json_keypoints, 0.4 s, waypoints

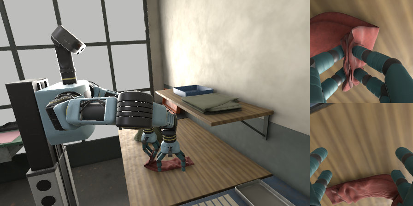R 446 -198 109, 0 0 -100, -94 34 0, 91, tips 19 -53 131, 19 54 131, -19 53 131, -19 -53 131. L 395 6 71, -1 1 -100, -84 55 1, 3, tips 18 -5 128, 19 -24 129, -19 -25 130, -19 -5 127. Base. Camera 231 -821 589, 24 94 -25, 96 -27 -8
{"right": {"points": [445.9, -197.7, 228.6, 498.3, -216.9, 108.7, 393.9, -179.2, 108.4], "thumb": [18.9, -53.4, 131.0], "index": [18.6, 53.7, 130.6], "middle": [-18.6, 52.8, 131.0], "ring": [-18.6, -53.2, 131.2]}, "left": {"points": [396.1, 5.3, 191.1, 384.8, 12.5, 71.3, 404.2, -0.2, 70.9], "thumb": [17.8, -5.1, 128.3], "index": [18.6, -24.5, 129.5], "middle": [-18.6, -24.5, 129.5], "ring": [-18.6, -4.5, 127.4]}, "base": [0.0, 0.0, 0.000]}

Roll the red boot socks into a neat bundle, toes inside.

{"right": {"points": [445.9, -197.7, 228.4, 498.2, -216.8, 108.6, 394.1, -179.2, 108.3], "thumb": [18.9, -53.4, 131.1], "middle": [-18.6, 53.2, 131.1], "ring": [-18.6, -53.6, 130.8]}, "left": {"points": [414.9, -12.3, 172.0, 405.8, -6.9, 52.1, 423.4, -16.4, 52.0], "thumb": [18.5, -20.3, 118.1], "index": [18.6, 3.6, 118.4], "middle": [-18.6, 3.2, 118.6], "ring": [-18.6, -27.2, 109.9]}, "base": [0.1, -0.2, 0.000]}
